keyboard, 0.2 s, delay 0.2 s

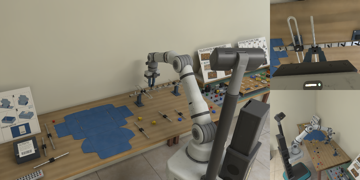R 144 858 1593, -1 100 0, 87 1 48, 21. Base. Camera 1003, 1 49 87, 100 -2 0

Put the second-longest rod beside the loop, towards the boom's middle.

> f6 x11
